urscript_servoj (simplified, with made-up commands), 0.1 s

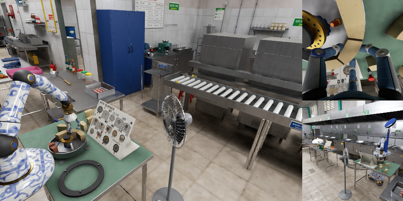R joints -58 40 -15 103 15 39 -24, 387 339 89, 1 -1 -100, 52 85 0, 42, tips 0 -34 147, 23 13 145, -23 13 145. Torso joints 594. Base. Camera 275 -875 880, 50 74 -44, 84 -55 3
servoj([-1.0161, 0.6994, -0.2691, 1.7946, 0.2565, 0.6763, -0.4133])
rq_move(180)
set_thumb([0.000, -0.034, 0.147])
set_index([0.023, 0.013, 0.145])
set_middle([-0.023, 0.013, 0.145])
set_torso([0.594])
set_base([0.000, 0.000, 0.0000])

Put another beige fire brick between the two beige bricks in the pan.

servoj([-1.0154, 0.6985, -0.2690, 1.7956, 0.2566, 0.6762, -0.4135])
rq_move(207)
set_thumb([0.000, -0.024, 0.144])
set_index([0.022, 0.007, 0.144])
set_middle([-0.022, 0.008, 0.144])
